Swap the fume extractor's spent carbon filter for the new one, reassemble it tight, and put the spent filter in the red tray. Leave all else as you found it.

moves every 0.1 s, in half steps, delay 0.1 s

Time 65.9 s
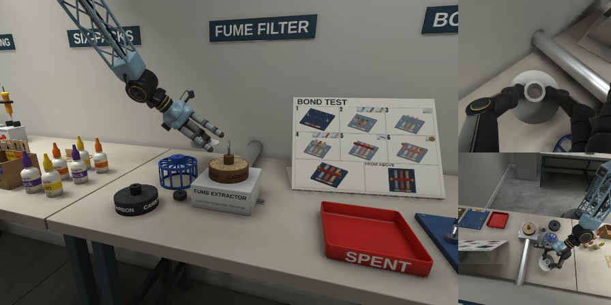C518 R475560472564569534549497413034t500470675i530628654m500527678r470626656e386421388

R497584512503496499500
R499560502
R500538500500498500500
R500518500
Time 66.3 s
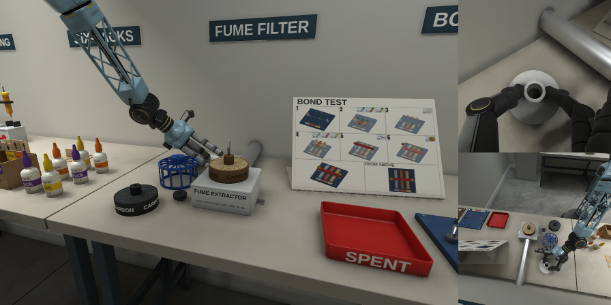C518 R474576475563569536551498414034t500470675i530628654m500527678r470626656e391436390

hold
Ri500499501
hold
Rt500505499m500491498
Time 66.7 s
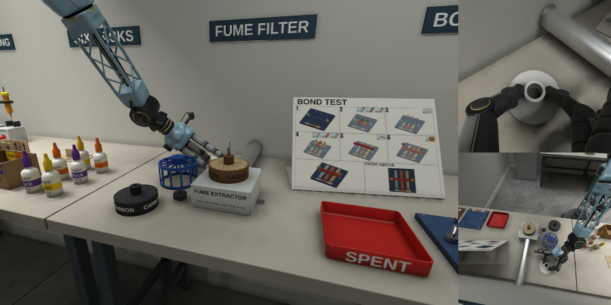C518 R474577475563569536551498414034t500470675i530627655m500528678r470626656e392438390

R501502498t500502499m500497499
R501500498t500499500i500501499m500501500
hold
Rt500499500m500501500
Rt500499500m500501500
Rt500496500m500503500
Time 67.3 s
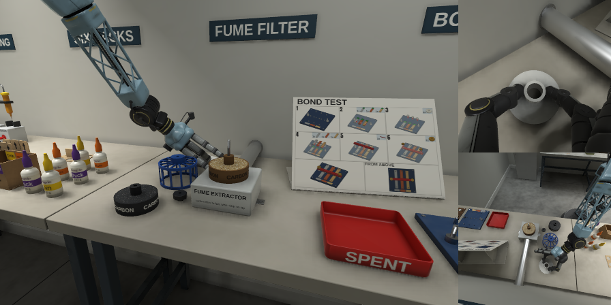C518 R474577475563569536551498414038t500469675i530628654m500530678r470626656e392438390

Rt500492500i500499501m500507500
R498494499t500496500m500502500r500499501
R498480499
R499464497i500499501
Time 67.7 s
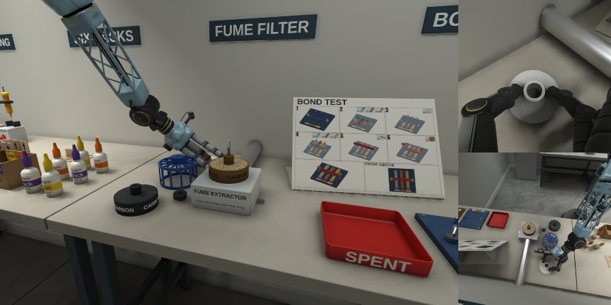C518 R474576475563569536552497414047t500464675i530627655m500534678r470626656e392437390

R495454491501502498500t500502501i500499501
R494446480i500498502
R496434459501504498500
R506422441501504498500
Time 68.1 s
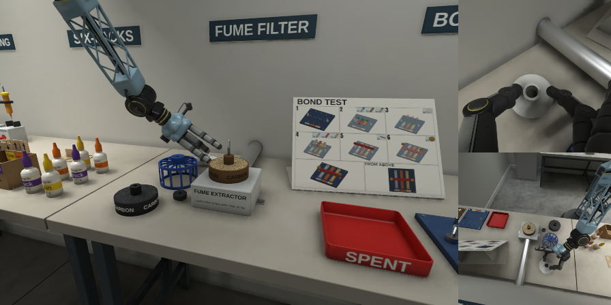C518 R473566472564568535551497414044t500465676i530626656m500533678r470625656e390429388

R514424428501504498500
R523430421501504498500
R529438417
R534440417503504499500
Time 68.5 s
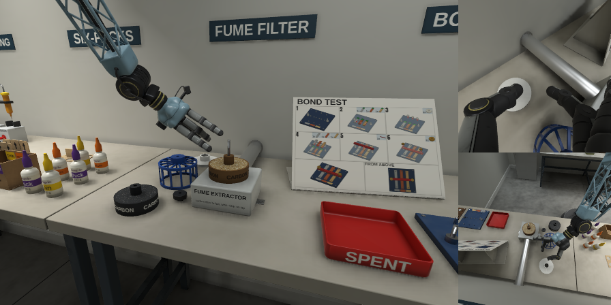C518 R476551457566567534548497412044t500466676i530625657m500533678r470625656e390414377

R536442413
R537442414501504498500
R537442416501504498500
R535444415501504498500
